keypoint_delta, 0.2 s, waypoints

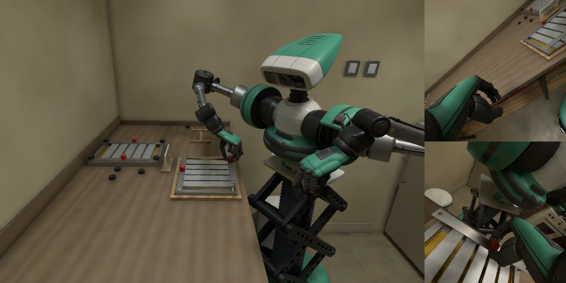R 86 482 1006, 0 100 -1, 100 0 2, 13, tips 14 31 124, 24 57 125, 7 61 126, -10 43 56, -22 42 51. L 258 378 592, 1 100 1, 100 -1 5, 16, tips 15 -31 125, 23 -61 126, 7 -62 126, -10 -40 66, -21 -39 59. Base. Camera 573, 1 38 93, 100 -3 0

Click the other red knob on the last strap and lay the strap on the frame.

R500504501513500498487501497t501517494i499494498m499489495r500500500l500500500 L500500500505500500496500500t500500500m500500500r500500500l500500499 B500500500
